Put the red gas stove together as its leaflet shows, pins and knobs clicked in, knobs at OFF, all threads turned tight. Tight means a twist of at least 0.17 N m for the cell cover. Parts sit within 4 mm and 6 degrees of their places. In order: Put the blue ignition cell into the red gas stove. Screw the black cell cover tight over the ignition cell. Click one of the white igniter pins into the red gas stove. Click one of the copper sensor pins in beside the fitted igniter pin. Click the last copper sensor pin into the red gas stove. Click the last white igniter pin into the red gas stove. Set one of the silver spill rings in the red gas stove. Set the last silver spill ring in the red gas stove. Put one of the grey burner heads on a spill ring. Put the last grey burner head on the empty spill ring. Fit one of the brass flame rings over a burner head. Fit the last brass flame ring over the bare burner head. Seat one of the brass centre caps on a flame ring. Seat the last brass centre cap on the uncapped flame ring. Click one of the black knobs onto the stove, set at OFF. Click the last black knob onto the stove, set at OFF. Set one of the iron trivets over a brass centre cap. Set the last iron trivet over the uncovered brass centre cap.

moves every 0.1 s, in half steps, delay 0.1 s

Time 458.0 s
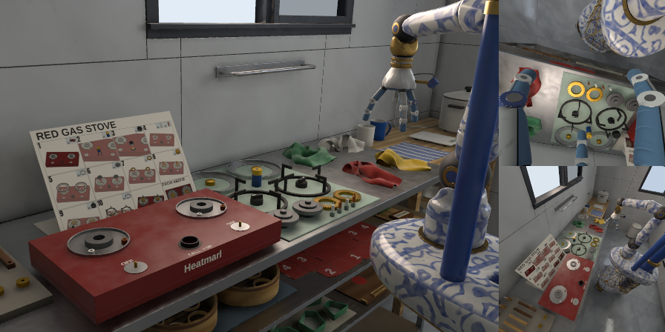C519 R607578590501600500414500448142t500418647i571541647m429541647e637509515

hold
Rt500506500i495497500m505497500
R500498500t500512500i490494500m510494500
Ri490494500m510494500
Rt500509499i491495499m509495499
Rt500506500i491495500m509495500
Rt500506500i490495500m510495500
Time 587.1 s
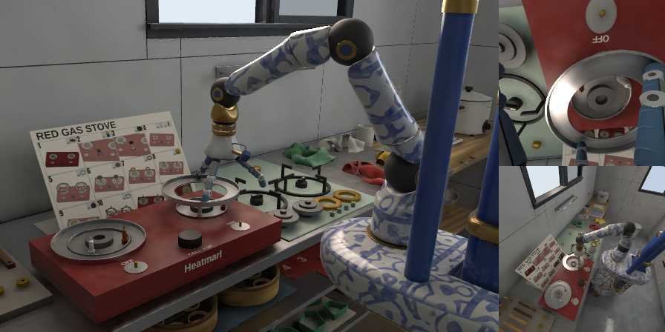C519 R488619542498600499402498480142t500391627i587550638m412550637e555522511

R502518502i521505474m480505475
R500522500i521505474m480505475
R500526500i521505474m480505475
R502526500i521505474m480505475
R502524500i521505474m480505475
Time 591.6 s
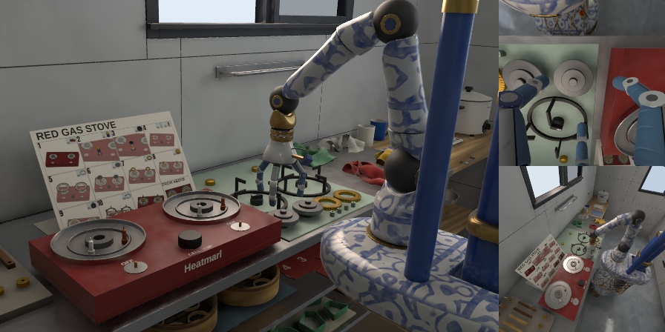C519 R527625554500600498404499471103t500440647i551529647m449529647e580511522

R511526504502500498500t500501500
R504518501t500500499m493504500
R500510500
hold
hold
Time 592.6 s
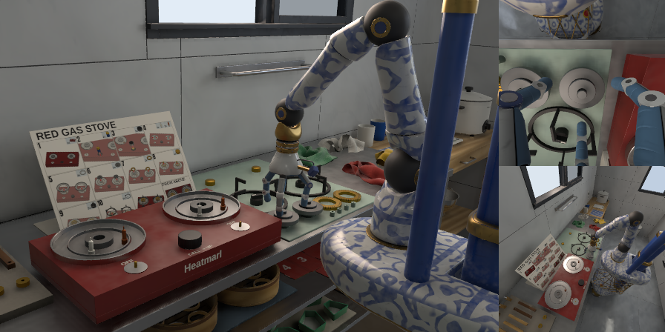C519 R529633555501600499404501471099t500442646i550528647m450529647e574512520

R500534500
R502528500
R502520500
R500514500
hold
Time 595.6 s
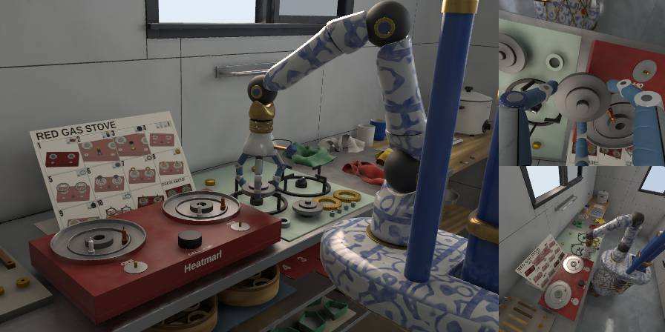C519 R507615543501600499413501451081t500453646i543525646m458524646e572513515

R412486453500482502500
R413486455500482502500
R410484453498482502500
R410486453498482502500
R411486455500482502500
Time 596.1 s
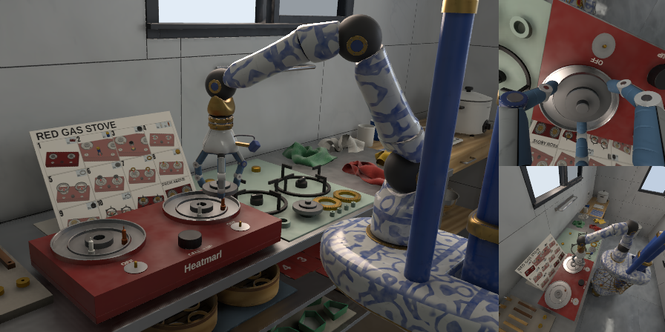C519 R483611530502600500422501437081t500453646i543525646m458524646e555521508

R411486455500482502500e439546478
R410486453498482502500
R410490451498482502500
R411494455500482502500
R417502458500482502500
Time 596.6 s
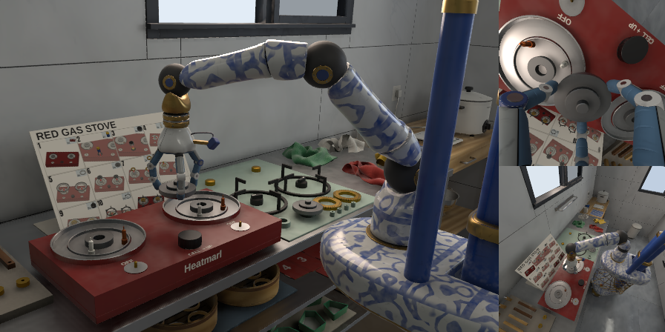C519 R459608517502600500434501425081t500453646i543525646m458524646e537537505

R435514465498482502500
R455520477498484502500
R476520490498488502500
R489514496498492502500
hold
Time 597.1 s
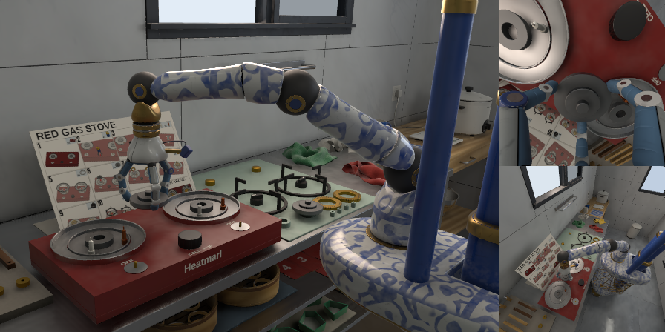C519 R448613511501600500445500417081t500453646i543525646m458524646e528548507

hold
hold
hold
hold
Ri480487496 B500506500
B500515500
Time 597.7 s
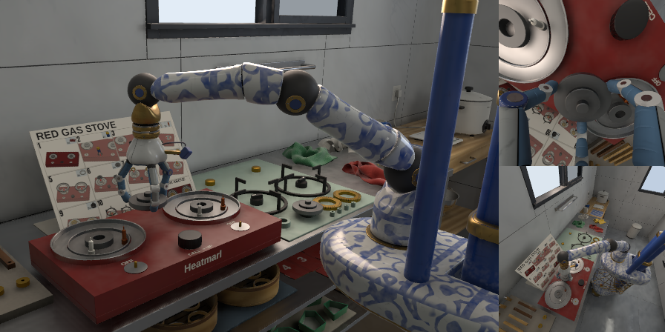C519 R448613511501600499445500417081t500453646i543525646m458524646e528548506

B500524500
B501532500
B501537500
B501540500
B500540500
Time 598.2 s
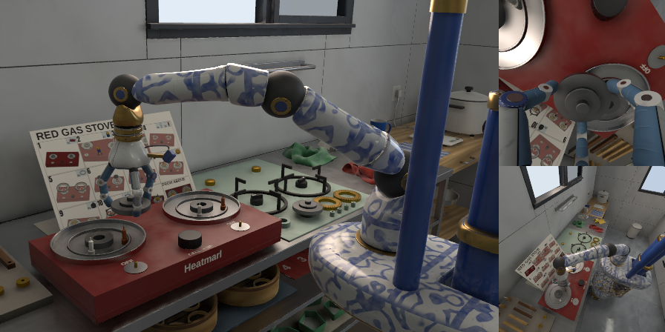C519 R436613500501600499445500417081t500452646i543524646m458524646e515548494

B500537500
B501531500
B501522500
R503498504 B500513500
hold
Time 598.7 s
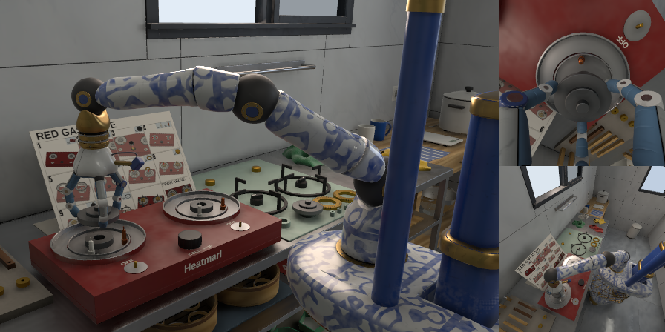C519 R425613488501600500445500417081t500452646i543524646m458524646e505548483

hold
hold
hold
hold
hold
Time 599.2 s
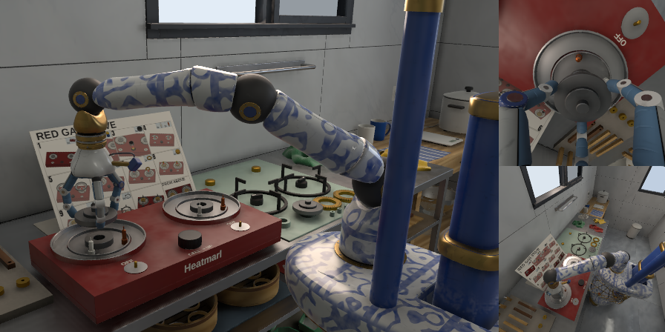C519 R425613487501600499445500417081t500452646i543524646m458524646e505548483

R502510502
R503520504
R503522504
R502518502
R500512500
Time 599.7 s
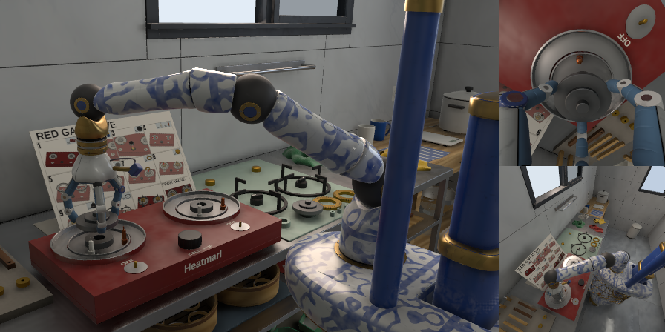C519 R425617488501600499445500417081t500452646i543524646m458524646e505548483

R500506500
R500502500
hold
hold
hold
R502500500502500500500
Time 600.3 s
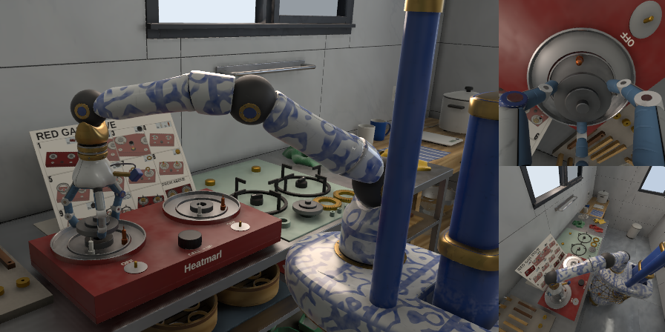C519 R425619488501600499445500417081t500452646i543524646m458524646e505549482

R504504499
R504506499
R502508502
R500510502
R500510500
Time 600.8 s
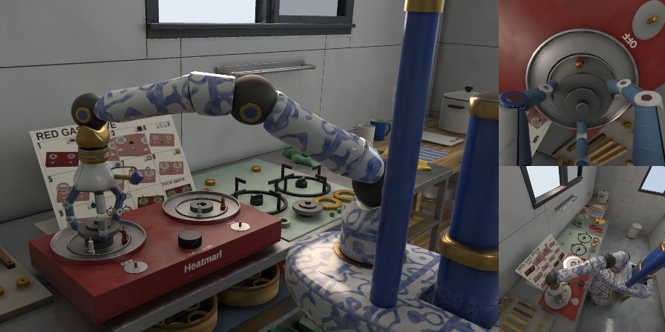C519 R425621488501600500445501417081t500452646i543524646m458524646e505549482

R502510500
R502508500
R500506502
R500504502
R500502500
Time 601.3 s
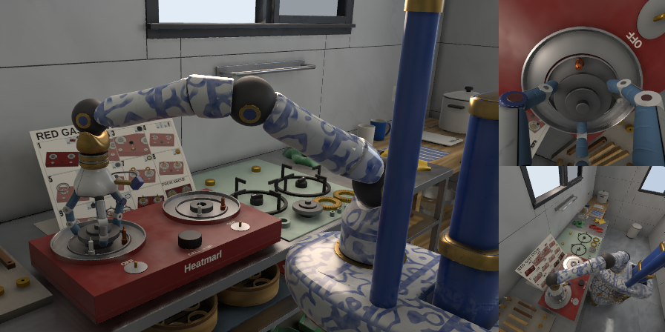C519 R425624488501600500445501417081t500452646i543524646m458524646e505549482

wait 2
Rt500509499i488494499m511493499
Rt500501500i499499500m501499500
Rt500499500i501500500m499500500
Rt500498500i501500500m499501500
Rt500498500i502501500m499501500
Rt500498500i502501500m498501500
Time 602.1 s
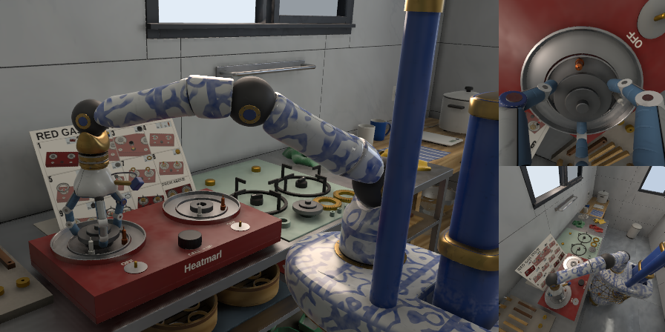C519 R425624488501600500445501417086t500450646i545526647m456525647e505549482

Rt500492500i507504500m493504500
Ri506504500
Ri504503500m495503500
hold
R500498500
hold
R502496502
hold
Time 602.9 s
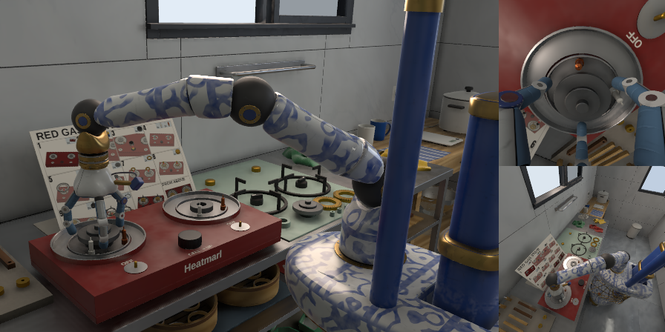C519 R425623488501600500445501417100t500442646i551529647m450529647e505549482

R500490500
R500478500
R507464505
R521452515500502500500
R541450527500506498500
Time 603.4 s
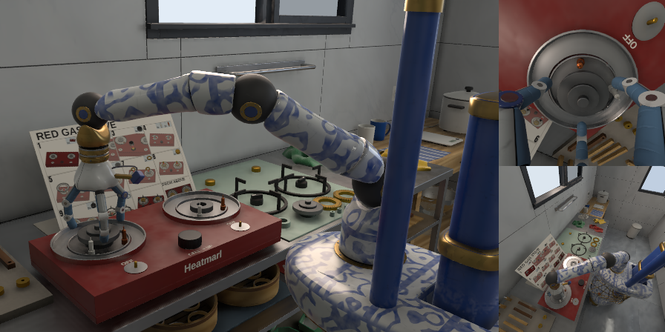C519 R427617489501600500445501417100t500442646i551529647m450529647e508545483

R563460544500508498500
R579476557502510500500e562430503
R586490562502512500500e564436505
R588500562500512498500e561444514
R588508564500510498500e558452518
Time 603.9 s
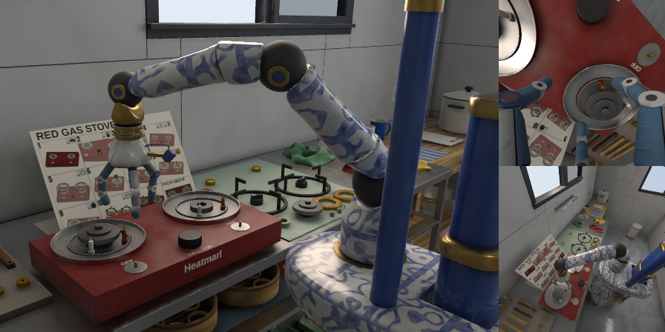C519 R446611502501600500437501422100t500442646i551529647m450529647e524528485

R588510564502510500500
R588510562502510500500
R586510562500510498500
R586512562500510498500
R586510562502510498500
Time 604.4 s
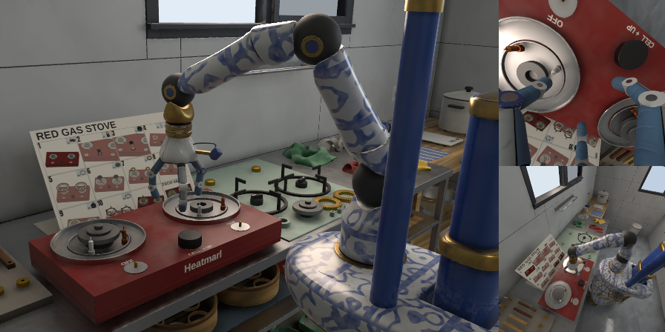C519 R469614519500600500430500428100t500442646i551529647m450529647e539517492

R586510560502510498500
R586512560500510498500e544482519
R586512560500510500500e542484519
R586510562500512500500e542486521
R586510562502512498500
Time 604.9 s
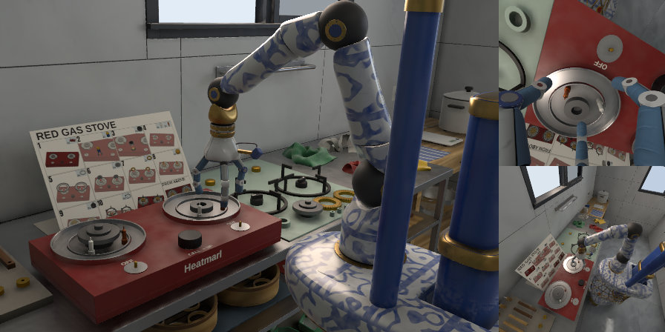C519 R493617536500600499424499435100t500442646i551529647m450529647e552512498

R586512562502510498500
R586510560500510498500
R586510562500510498500
R586512562502510500500
R586512560502510500500
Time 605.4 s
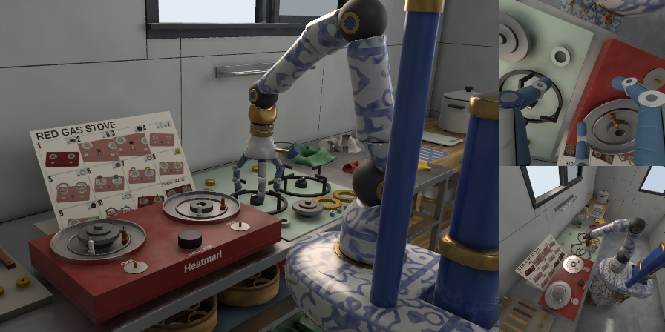C519 R516620553500600499418499443100t500442646i551529647m450529647e561510504

R586510562502510498500
R584512562502512498500
R586514562502512498500
R581516559502510498500e465510522
R565518547502508498500
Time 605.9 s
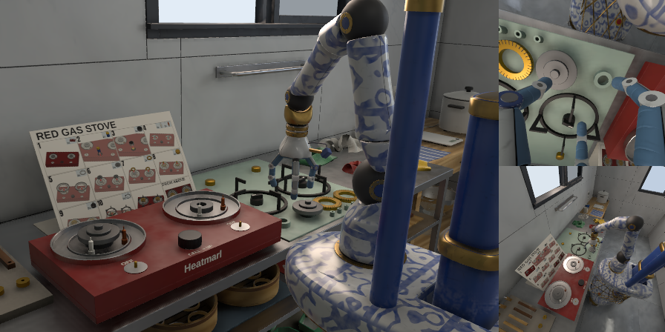C519 R540624569500600499412499452100t500442646i551529647m450529647e558511509

R544520533
R521524517
R505520505
R500510500
hold
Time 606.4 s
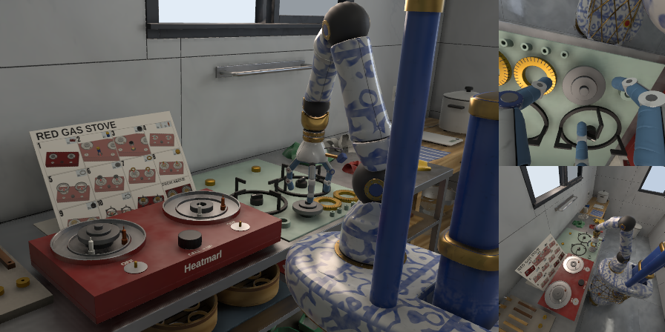C519 R547629575500600499411500454100t500442646i551529647m450529647e552514514

R500500500
hold
R498502500500502498500
R497508496
R497516494
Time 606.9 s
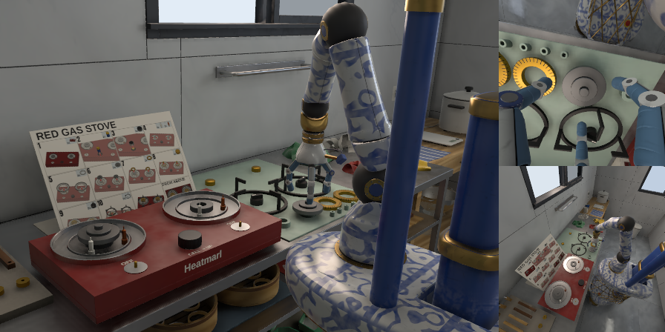C519 R547630575501600499411501455100t500442646i551529647m450529647e551514514

R500528498
R500536500
R502534500
R502526500
R500518500
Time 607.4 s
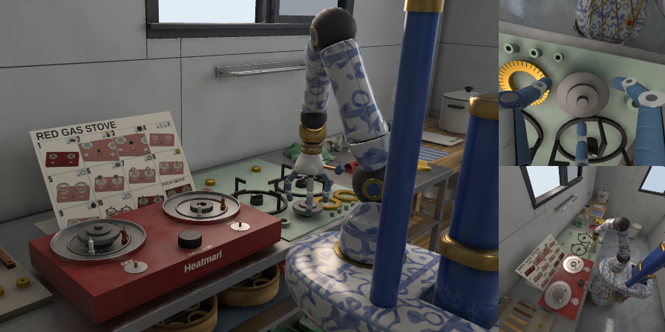C519 R547638574501600499411500455100t500442646i551529647m450529647e546517519

R500512500
hold
hold
hold
Rt500507500i496497500m504498500
hold
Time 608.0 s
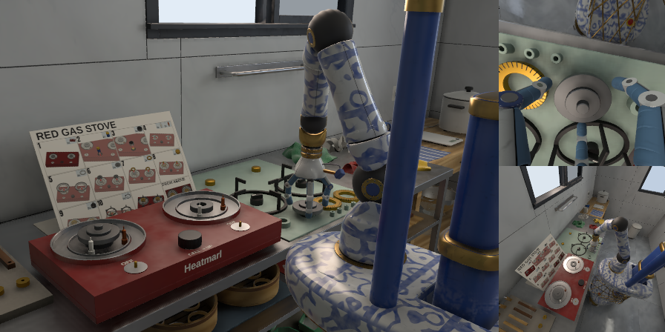C519 R547640574501600499411500455099t500443647i550529647m450529647e546517520

Ri496498500m504498500
Rt500502500i495498500m504498500
Ri495498500m504498500
Rm504498500
Rt500504500i500499500m504497500
Rt500505500i501500500m504497500
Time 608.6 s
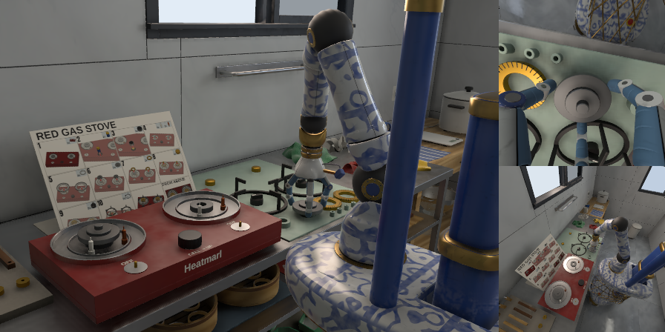C519 R547640574501600499411500455085t500450647i544525647m457525647e546517520

Rt500505500m500500499
Ri492496499m506497499
Rt500510499i483491498m514492498
Rt500515497i476486495m522487495
R500494498i478488496m522488496
R500482500
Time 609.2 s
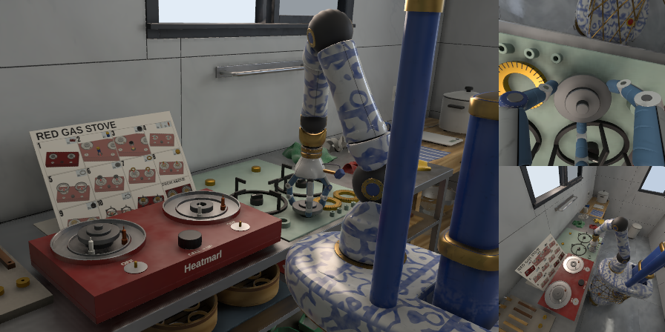C519 R547640574501600499411500455081t500452646i543524646m458524646e546517520

R498466498t500515498
R491446497
R476436490e533480458
R451438478498494500500
R429446468498488500500
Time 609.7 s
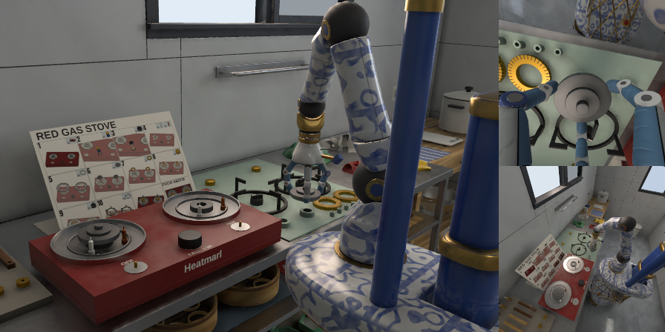C519 R542626572501600499412500453081t500452646i543524646m458524646e554512510

R418456464500484500500
R414466460500482500500
R411474459498480500500
R411478457498480502500
R411480459498480502500
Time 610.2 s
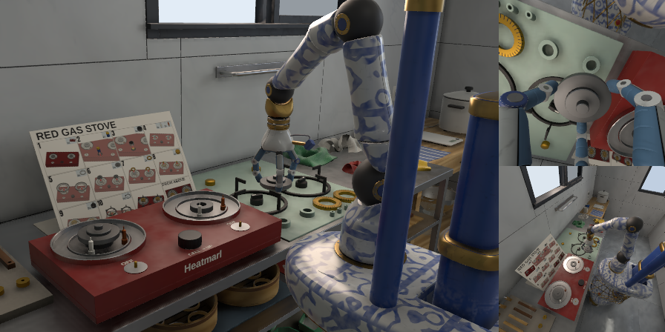C519 R519617561502600499421501439081t500452646i543524646m458524646e557511505

R411480459498480502500
R411480459498480500500e464510482
R413480458500482500500i478489496m522490496
R409482457500482502500
R409488459498480502500
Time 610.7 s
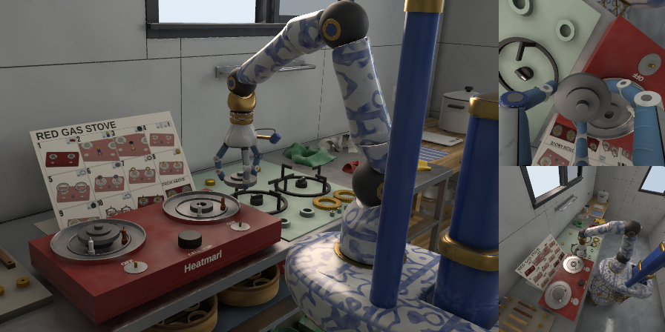C519 R494612549502600500433501426081t500453646i543524646m458524646e547514500

R409498459498480500500
R420510463500482502500
R440526472500486502500
R465532484498492502500
R483530495e475514494
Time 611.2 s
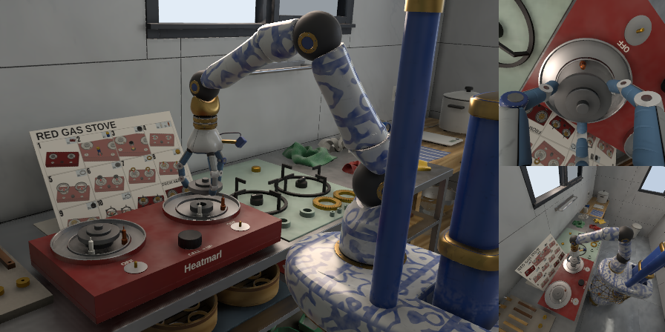C519 R476616541502600499444501417081t500453647i543525647m458525646e534519498

R498520498500498502500
R502508500
Ri477490496
hold
hold
